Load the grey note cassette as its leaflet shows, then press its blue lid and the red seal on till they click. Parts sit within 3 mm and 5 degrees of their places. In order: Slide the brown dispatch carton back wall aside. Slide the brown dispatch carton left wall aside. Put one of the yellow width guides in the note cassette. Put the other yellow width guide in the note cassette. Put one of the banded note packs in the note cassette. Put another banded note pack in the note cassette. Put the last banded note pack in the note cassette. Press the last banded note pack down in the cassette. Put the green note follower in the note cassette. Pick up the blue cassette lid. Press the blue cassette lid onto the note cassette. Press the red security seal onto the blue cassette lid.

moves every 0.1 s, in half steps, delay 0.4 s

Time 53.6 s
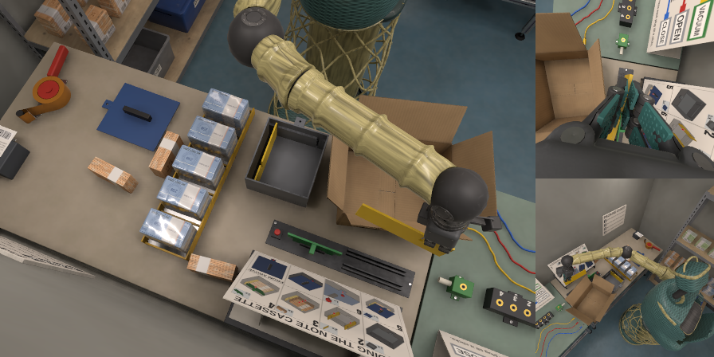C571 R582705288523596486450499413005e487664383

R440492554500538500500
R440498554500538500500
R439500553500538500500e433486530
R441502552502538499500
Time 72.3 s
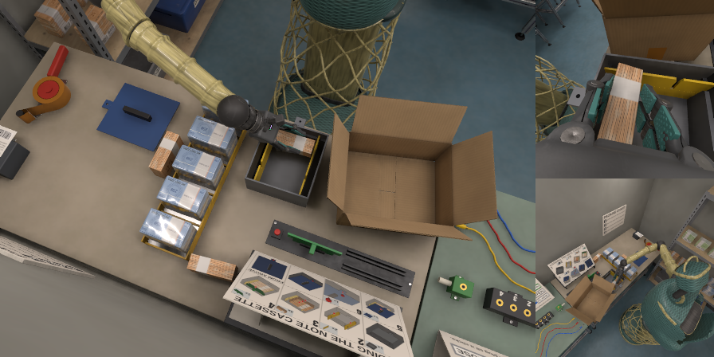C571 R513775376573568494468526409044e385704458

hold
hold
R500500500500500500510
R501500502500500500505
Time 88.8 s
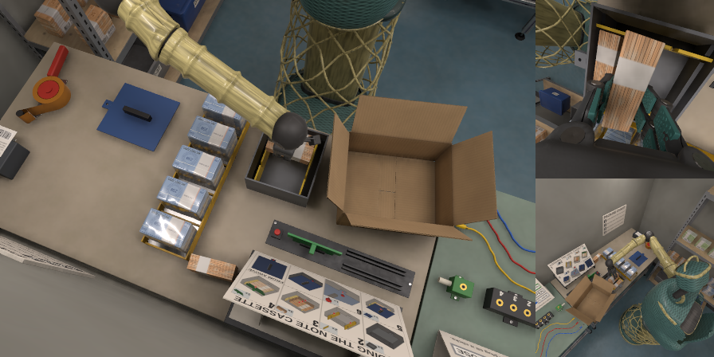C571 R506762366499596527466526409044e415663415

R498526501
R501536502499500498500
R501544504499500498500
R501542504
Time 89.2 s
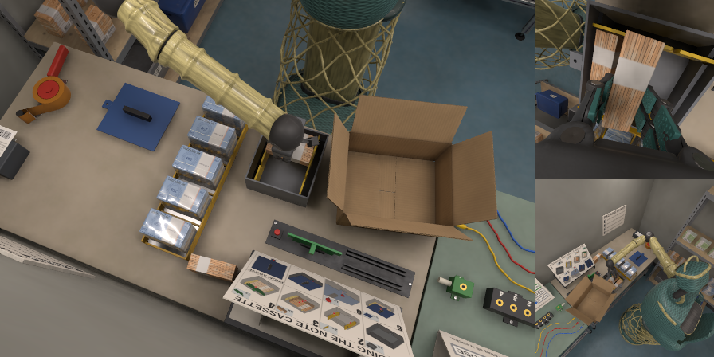C571 R506766366503596526467526409044e413666416

R502536506
R504530509
R504520507
hold
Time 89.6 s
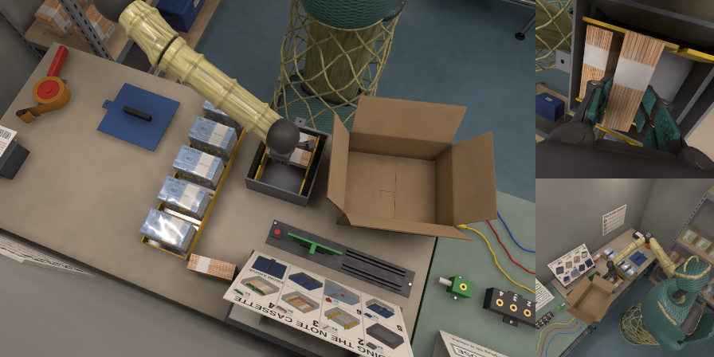C571 R506775367505597525468525409044e413671417

R501500502
hold
hold
R501498502
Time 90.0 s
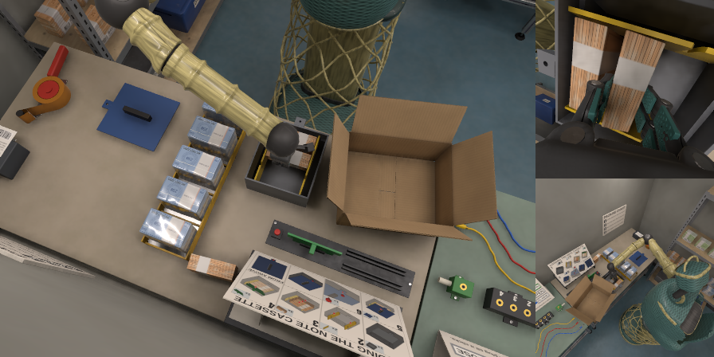C571 R506782368505597525468525409044e413675416

R502500503501500502510
R502500503501500502505
R501500502
hold
R500500500
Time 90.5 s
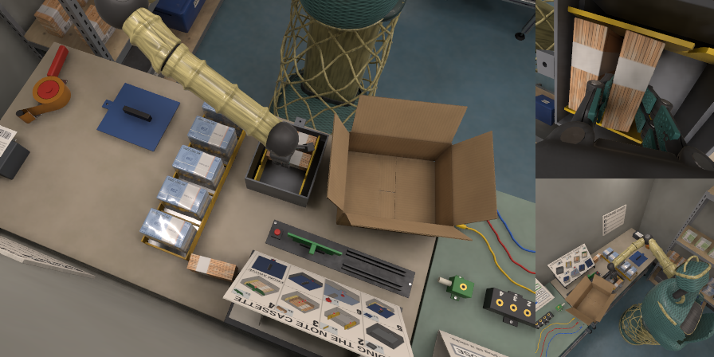C571 R506782368506597524468525409044e413675416

R501490502
R501480504
R503476508
R506478513
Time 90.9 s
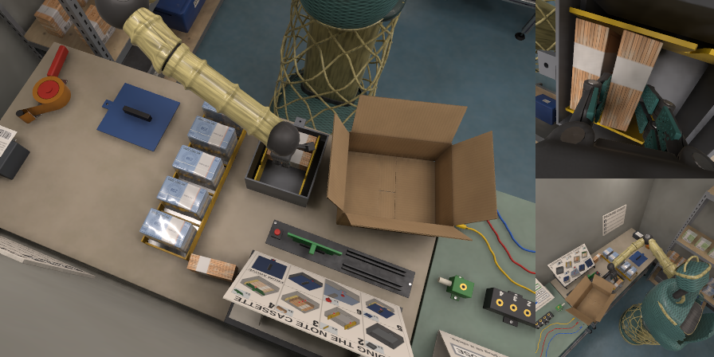C571 R506782369505597525468525409049e413675416

R504476509
R501474504
R501482502
hold
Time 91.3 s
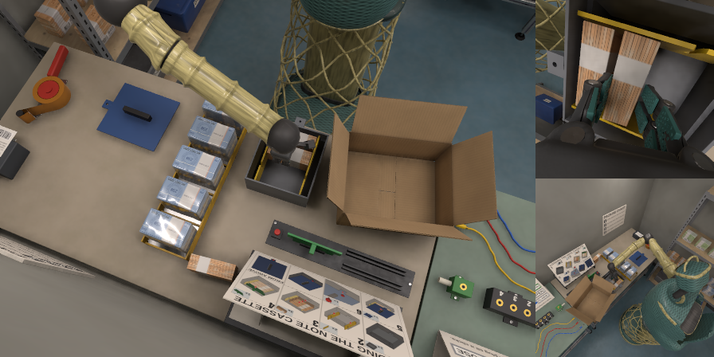C571 R506779370505597525468525409049e413673416

hold
hold
R500484500
R499466498e492486510
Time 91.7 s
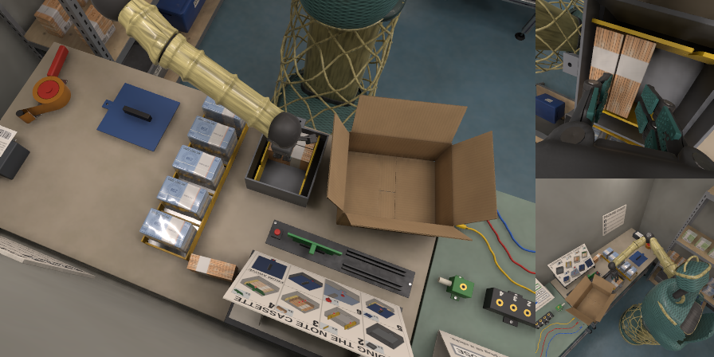C571 R507774371505597525468525409049e412670417

R490452485499500498500e488480515
R479450466496500498527e487480516
R464468440492498496500
R453496423492498496500
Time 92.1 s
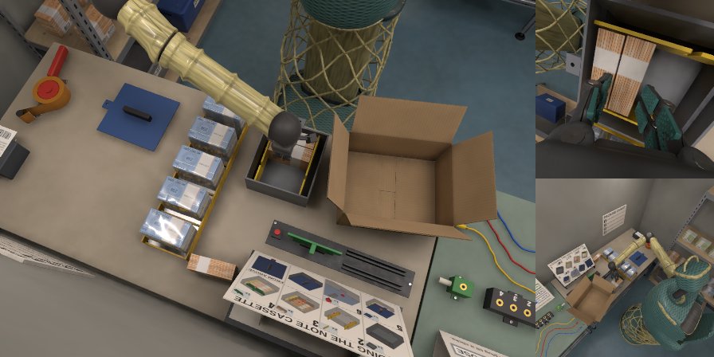C571 R507772371505597525468525409049e412669418

R448510415491500494500
R446510411491500494500
R447510413489498495500
R448510412489498495500
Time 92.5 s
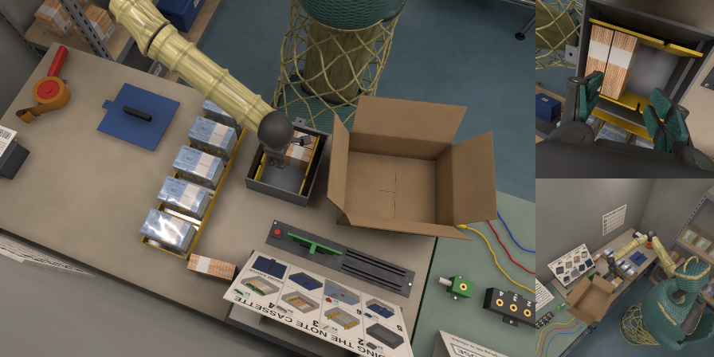C571 R501764362507597521469522408076e409666421

R450512413489500495500
R447510413489500495500
R447510413487498494500
R447510413487498494500
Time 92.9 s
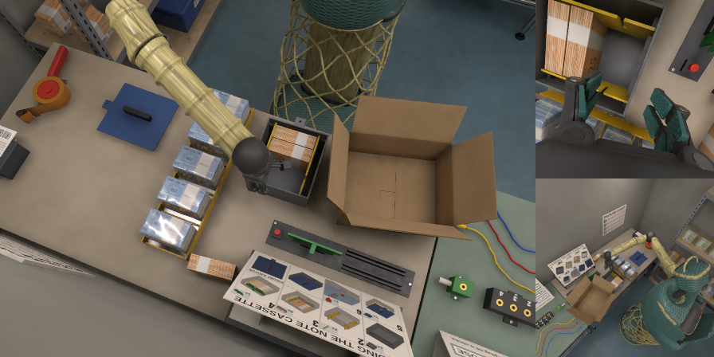C571 R489766343512598515471518406076e409669421

R450510413488500496500
R448512412489500495500
R448512412489500495500
R448510412488498496500
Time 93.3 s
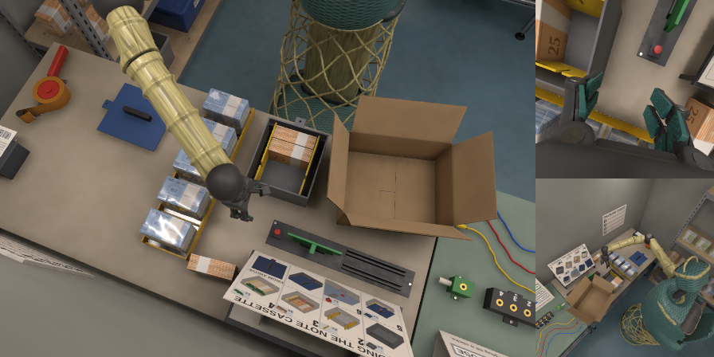C571 R478768324516598509472513405076e410674419

R448510415488498496500
R450508418489500495500
R458510430489500495500
R468508442491500497500
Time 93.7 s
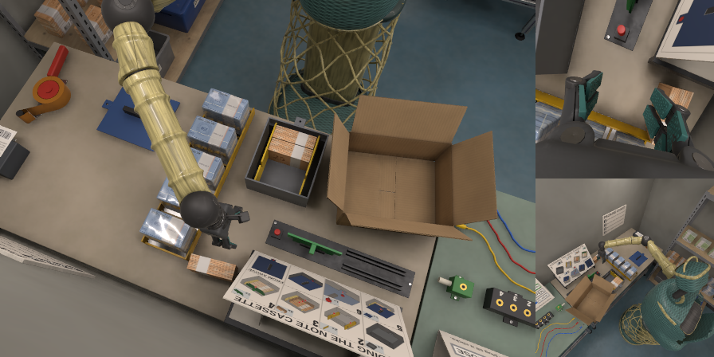C571 R467770305521598502473508404076e415681414

R478506460493500500500
R486502476496500501500
R495500489
hold
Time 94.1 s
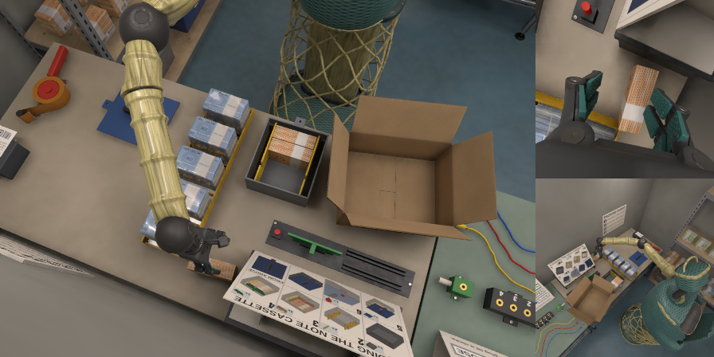C571 R456772289525597496475503403076e423688408

hold
R502514496498500501500
R502530492
R504542492
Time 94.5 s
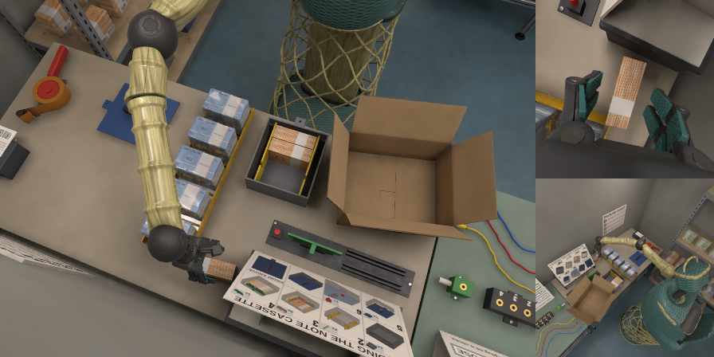C571 R454773285526597494475501403076e427690405

R506542494
R506534498
R503526501
R500512500498500501500
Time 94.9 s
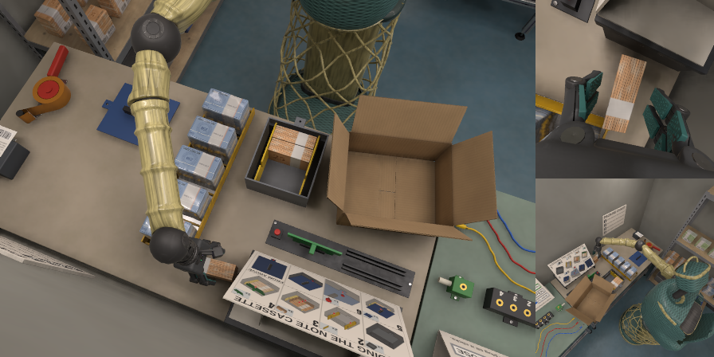C571 R454777284525597494475500403076e429692404

hold
hold
R500498500500500500460
R500500500500500500460
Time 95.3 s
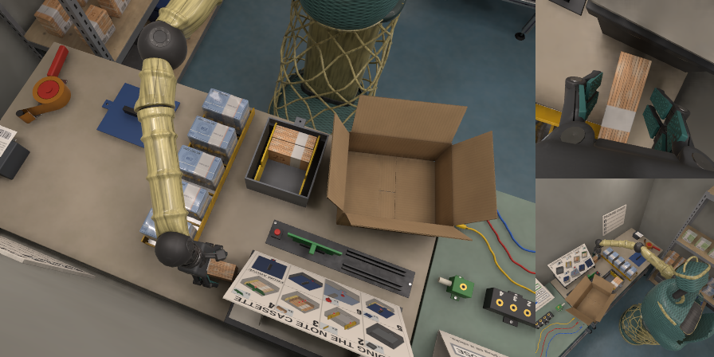C571 R454784283525597494475500403076e431697403

R500500500500500500460
R501500502500500500460
R500498500500500500490
R502498499500500500490
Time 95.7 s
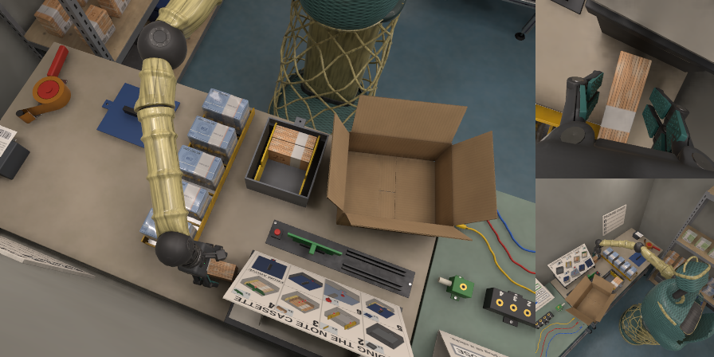C571 R454784283525597493475500403066e431697403

R502498499500500500490
hold
hold
hold
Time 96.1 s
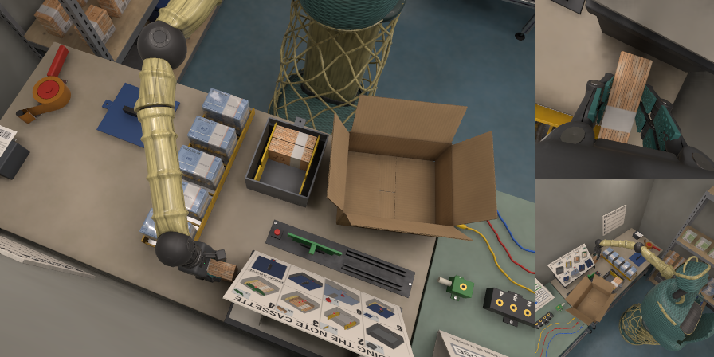C571 R454784283525597493475500403044e431697403

hold
R501482502
R501462502
R498436501
R501418502
R503402501
R503392501
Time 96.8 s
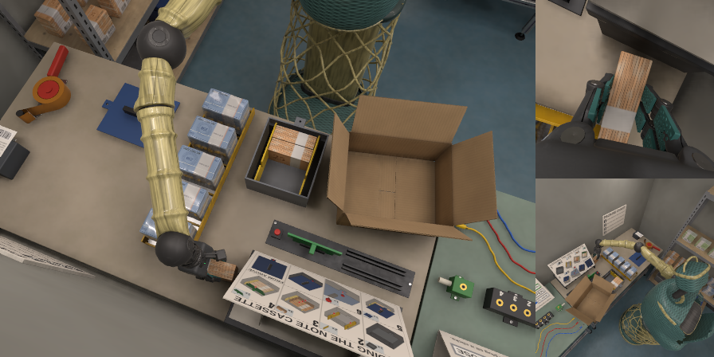C571 R455782283525597493475500403044e431696403

R501388502
R501388502
R501390502
R501390502
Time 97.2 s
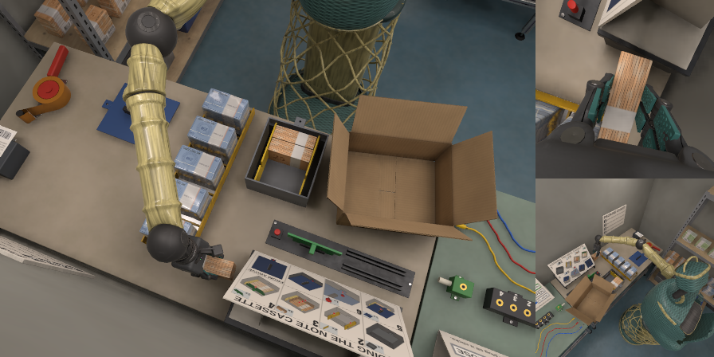C571 R455765283525597493475499403044e428687404

R503390505500504500500
R506390508501508502500
R509392513501516502500
R514396517501522502500
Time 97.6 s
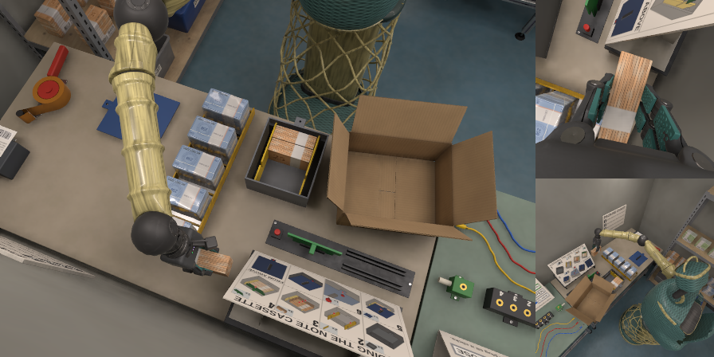C571 R454741283525597493475500403044e425675406

R516416523502530503500
R519440528502534503500
R520464530504536502500
R519478528504536502500
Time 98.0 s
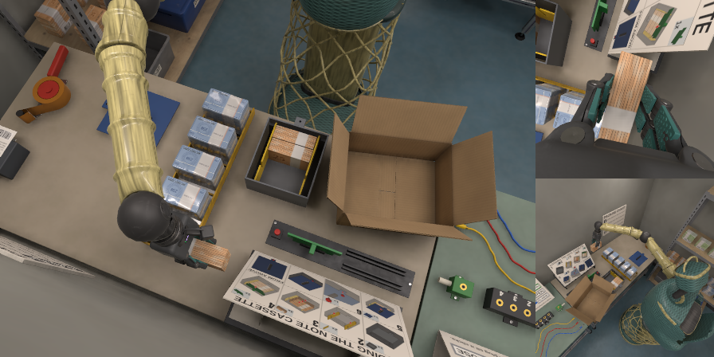C571 R456718285523597491466500406044e424662408

R519492528502536503500
R520502530502536503500
R520508530505536504500
R522512529505536504500
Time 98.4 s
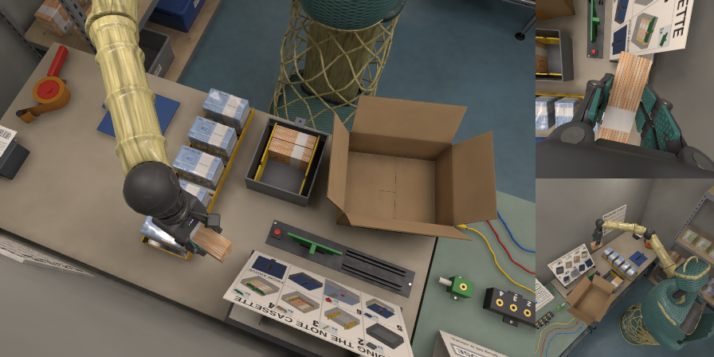C571 R460707292517598487440500420044e419650415

R521516527502536503500
R519520528502536503500
R518520531502536503500
R519518528503536505500
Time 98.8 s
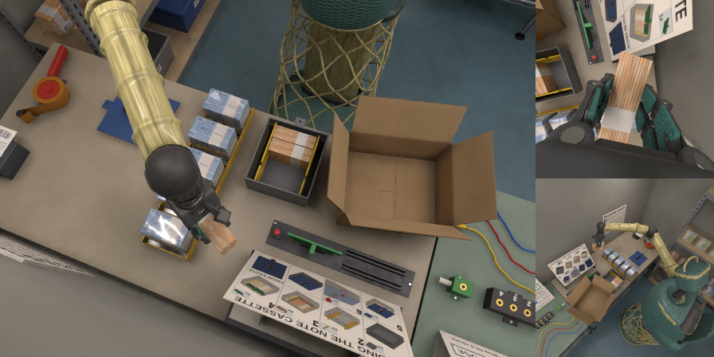C571 R464708297511598486423500437044e417646418

R519518528505536504500
R522520529505536504500e503490501
R520520530502536503500
R520520530502536503500
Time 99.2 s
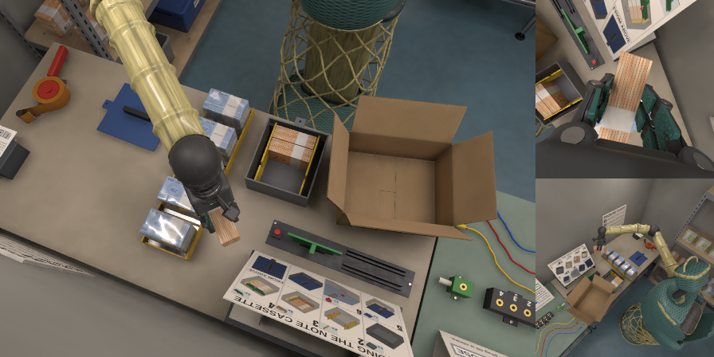C571 R468713303504599485408498460044e416642421

R520518530503536505500
R520518530505536504500
R522520529504536502500
R519520528502536503500
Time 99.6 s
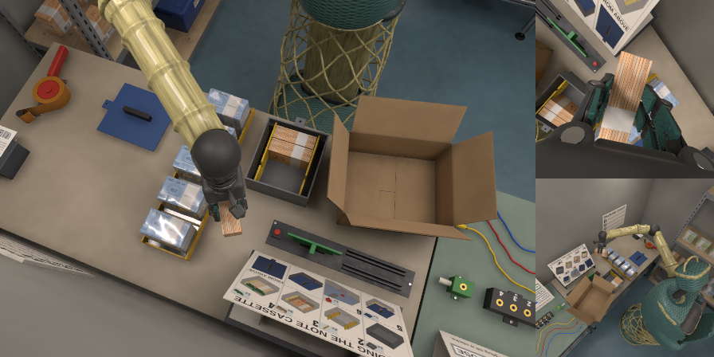C571 R472718309497599487401496487044e417640421

R519518528503536505500
R520518530505536504500
R522520529505534504500
R520522530503536505500
